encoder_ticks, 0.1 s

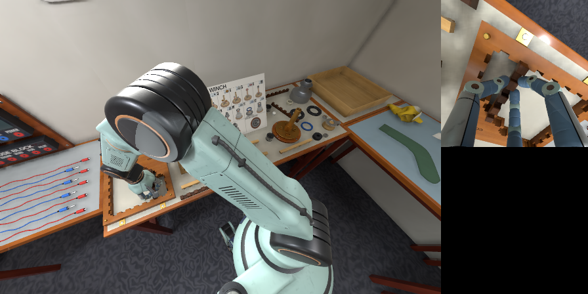R joints -42 37 102 -8 36 -36, 356 345 43, -1 1 -100, 10 99 1, 16, tips 0 -18 147, 13 8 146, -13 8 146. Torso joints 276. Base. Camera 34 176 693, 48 -27 -83, -48 -88 0
1570,2464,3204,1957,2460,1640,16,0,-18,147,13,8,146,-13,8,146,276,0,0,2048

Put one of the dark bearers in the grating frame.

1571,2467,3203,1957,2458,1639,1,0,-12,145,9,4,144,-9,4,144,276,0,0,2048
